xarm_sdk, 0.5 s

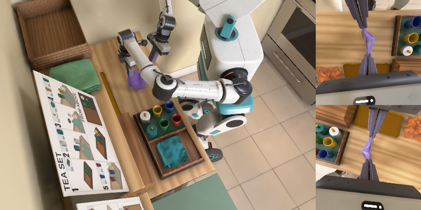R 396 -73 170, 33 17 -93, 45 -89 0, 3. L 501 -20 167, 0 0 -100, -45 89 0, 3. Base. Camera 437 776 1230, -5 -49 -87, -100 7 3
right.set_servo_cartesian([395.7, -73.1, 170.0, -179.9, -21.9, 26.8])
right.set_gripper_position(18)
left.set_servo_cartesian([501.1, -20.3, 167.1, -179.9, 0.0, -153.1])
left.set_gripper_position(21)
base.move(0.0, 0.0, 0.0)

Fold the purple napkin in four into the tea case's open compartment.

right.set_servo_cartesian([396.9, -59.3, 217.8, -179.9, -21.9, 42.5])
right.set_gripper_position(0)
left.set_servo_cartesian([482.0, 17.7, 214.9, -179.9, 0.0, -137.4])
left.set_gripper_position(18)
base.move(0.0, -0.1, 0.0)
